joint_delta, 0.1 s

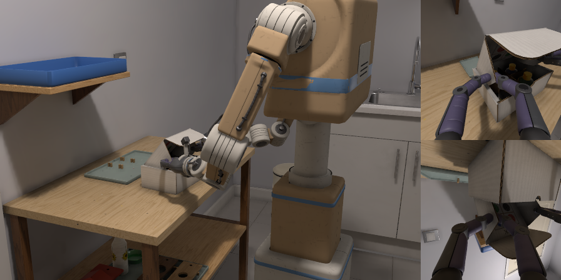R joints 29 26 -102 79 54 -11 -42, 443 -91 113, 86 48 -17, -48 87 0, 0, tips 0 -3 143, 0 10 147. L joints 17 25 -77 80 36 0 126, 447 81 113, 84 -52 -17, -52 -85 0, 0, tips 0 10 146, 0 -6 145. Torso joints 649. Base. Camera -294 1259 574, 43 -86 -27, -89 -45 0

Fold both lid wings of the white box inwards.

R502499499499493501503500t500513494i500468480 L504505498503490500504501t500502500i500498500 B500500500
